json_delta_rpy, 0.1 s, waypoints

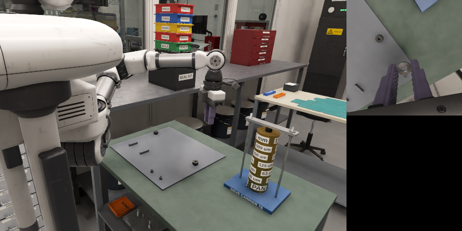R 703 -74 1107, -1 1 -100, -47 -88 0, 20. Base. Camera 8 -515 1440, 69 62 -37, 68 -73 4

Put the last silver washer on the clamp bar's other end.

{"arm": {"position": {"x": 40.2, "y": -58.2, "z": 70.0}, "rotation": {"roll": -0.4, "pitch": 0.3, "yaw": -0.1}, "grip": 0.13}, "base": {"forward": 0.4, "left": 0.3, "turn_left": 0.0}}
